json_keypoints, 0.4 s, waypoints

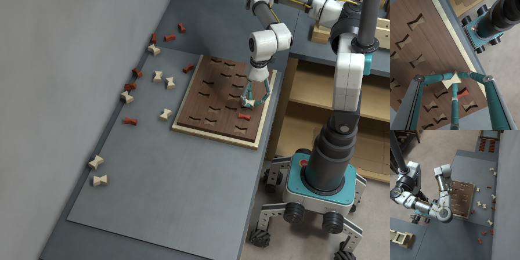R 360 87 874, 1 0 -100, -50 87 -1, 17, tips 0 -14 199, 12 8 200, -14 8 199. Base. Camera 257 1370 2259, 15 -61 -78, -96 -27 2
{"arm": {"points": [359.3, 87.5, 994.0, 369.1, 71.2, 874.1, 351.0, 103.0, 873.9], "thumb": [0.0, -13.6, 199.1], "index": [11.9, 7.5, 199.6], "middle": [-14.4, 7.6, 199.5]}, "base": [0.0, 0.0, 0.000]}

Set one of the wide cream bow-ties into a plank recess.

{"arm": {"points": [365.0, 83.2, 990.0, 367.8, 76.3, 869.7, 357.2, 95.2, 870.3], "thumb": [0.0, -3.4, 196.1], "index": [-2.6, -0.7, 193.8], "middle": [0.1, -1.8, 193.5]}, "base": [0.4, 0.0, 0.000]}
